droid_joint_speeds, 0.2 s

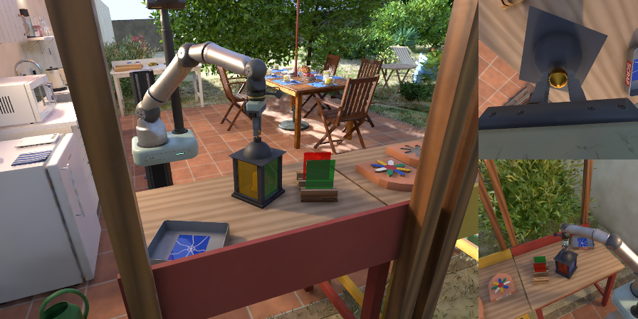R joints -50 42 -26 64 17 78 -28, 546 375 276, 0 0 -100, 81 -58 0, 27. Torso joints 545. Camera 1560 -10 649, -87 27 -41, 31 95 -4

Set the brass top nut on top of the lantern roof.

[0.00, 0.00, 0.00, 0.03, 0.00, -0.03, 0.00, 1.00, 0.000]
